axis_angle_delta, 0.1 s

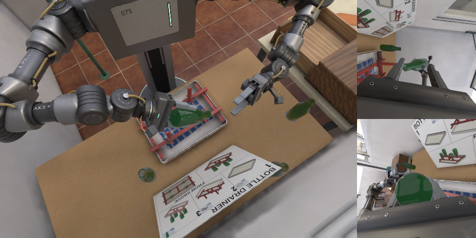R 492 27 1100, 26 84 -49, 48 -55 -69, 58. L 499 197 1069, 42 -91 6, -15 -1 99, 60. Base. Camera 700 -38 1678, -34 5 -94, 30 95 -5

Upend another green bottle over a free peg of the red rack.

right position: -1.7 2.7 -0.6; rotation: -0.95 -0.21 0.22 14.0; gripper: 4.8
left position: 0.0 5.6 0.2; rotation: 0.96 -0.25 0.08 15.4
base: 0.0 0.0 0.0
